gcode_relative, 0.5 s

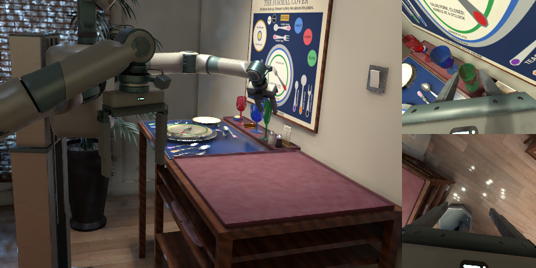R 275 -551 222, 0 0 -100, -77 -64 0, 128. L 776 488 144, 36 53 -77, 83 -56 0, 62. Base. Camera 380 -1439 532, 4 97 -26, 100 -3 4

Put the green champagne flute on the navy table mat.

T2 G91 G1 X4.0 Y5.6 Z-8.0
